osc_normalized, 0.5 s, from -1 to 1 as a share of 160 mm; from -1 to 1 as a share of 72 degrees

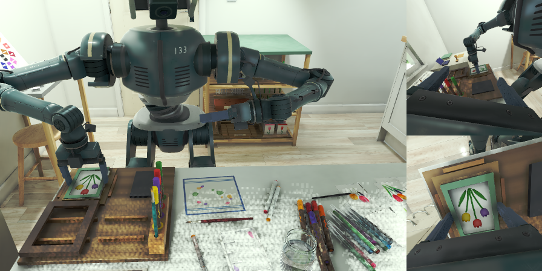R 319 -227 42, -6 5 -100, 0 100 5, 99. L 313 129 236, 0 -99 -15, -89 7 -45, 110. Base. Camera 1084 92 601, -88 4 -48, 4 100 0

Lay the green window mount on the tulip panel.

[-0.002, -0.005, -0.039, -0.034, -0.038, 0.004, -0.74, 0.000, 0.000, 0.000, 0.000, 0.000, 0.000, -1.00, 0.000, 0.000, 0.000]
